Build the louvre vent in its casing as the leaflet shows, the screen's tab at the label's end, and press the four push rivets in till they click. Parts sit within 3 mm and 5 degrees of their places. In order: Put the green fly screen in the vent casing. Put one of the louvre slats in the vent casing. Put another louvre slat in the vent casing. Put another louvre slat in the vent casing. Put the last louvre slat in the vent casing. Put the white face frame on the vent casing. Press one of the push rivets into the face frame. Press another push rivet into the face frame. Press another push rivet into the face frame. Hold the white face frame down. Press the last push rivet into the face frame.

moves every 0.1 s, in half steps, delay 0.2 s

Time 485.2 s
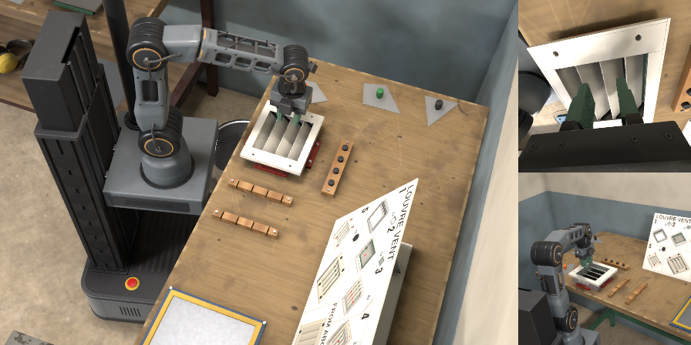C555 R520827521499600500593501463032e437763522

R614520457
R600530463
R569538474
R534536489
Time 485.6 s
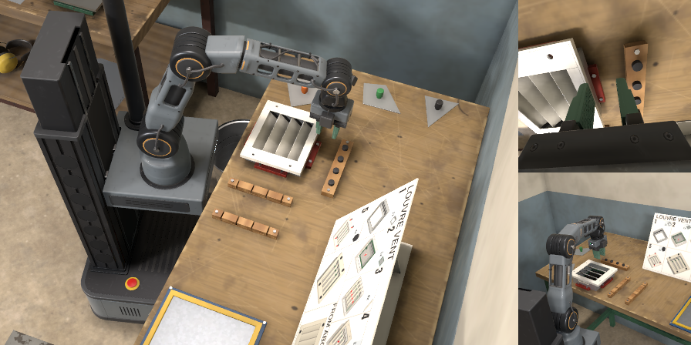C555 R542828513499600500593501463032e461769519

R510522497
hold
hold
hold
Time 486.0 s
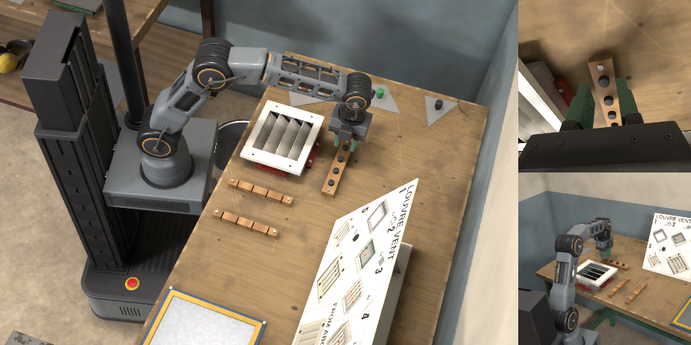C555 R554836508499600500593501464032e471774518

R501510502
R501520504497500500500
R500526503
R500522503500500500468
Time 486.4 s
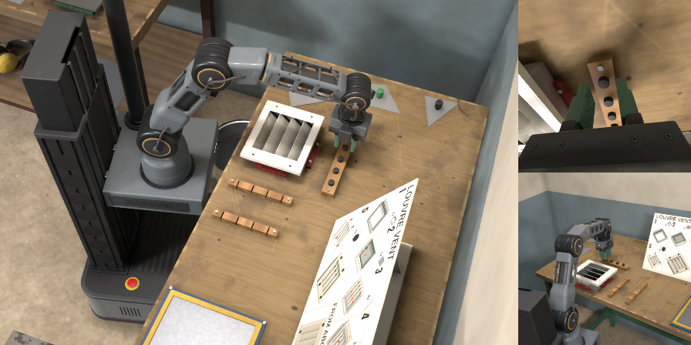C555 R554836508500600500593500464032e471774518

R500512500
hold
hold
hold
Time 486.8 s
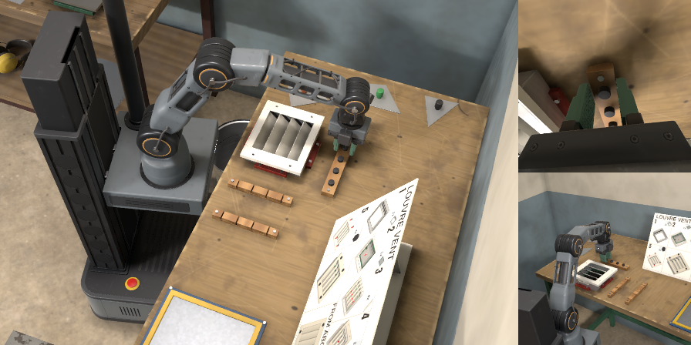C555 R554841509500600499593500463031e472774518

hold
R500498500
R500486500
R498466501
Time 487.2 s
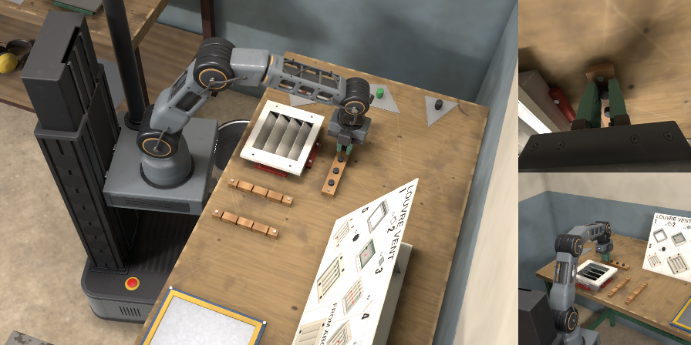C555 R554841509500600499593500463014e472774518

R491444505
R481432512
R455444530
R430466547
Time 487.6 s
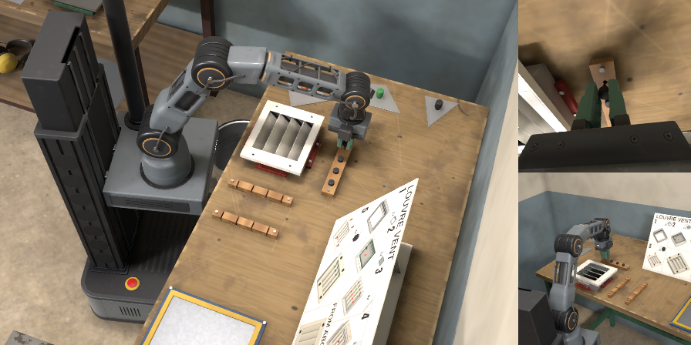C555 R554834509500600499593500463014e470773518

R409484558
R402494563
R399498566
R399498566
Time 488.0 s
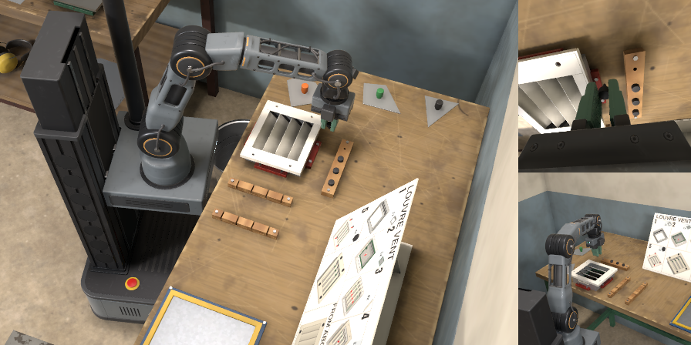C555 R540826518500600499593499463014e456767521

R402498563
R409500558
R433506544
R460512526
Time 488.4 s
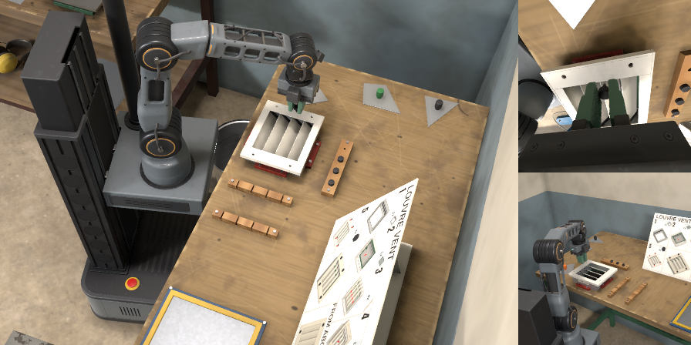C555 R522826530501600499593499464014e436763523

R484514512
R495510504
hold
hold
